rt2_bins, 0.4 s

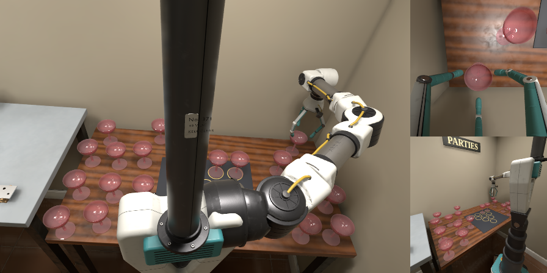R 591 -634 901, 0 0 -100, 64 77 0, 88, tips 0 -50 200, 44 25 199, -44 25 199. Base. Camera -227 21 1733, 69 -16 -70, -16 -98 7

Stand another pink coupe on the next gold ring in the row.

0 128 128 116 128 128 128 126 128 128 128 128 128 128 128 128 128 128 128 128
